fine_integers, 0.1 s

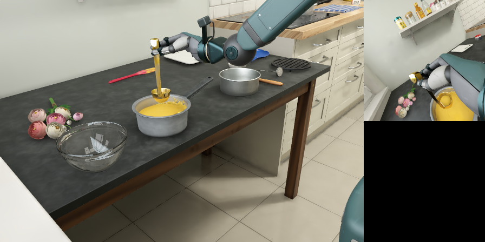R 690 115 1033, 69 68 -25, 71 -69 10, 0, tips 15 39 124, 23 53 126, 6 52 124. Camera 27 646 1247, 65 -61 -45, -69 -72 -3
69043,11505,103341,-20003,-9396,-16169,0,1503,3879,12411,2349,5267,12561,598,5197,12431

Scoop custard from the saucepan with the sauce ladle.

69037,11497,103366,-20009,-9398,-16179,0,1603,4996,12017,2214,4505,12218,567,4759,12205
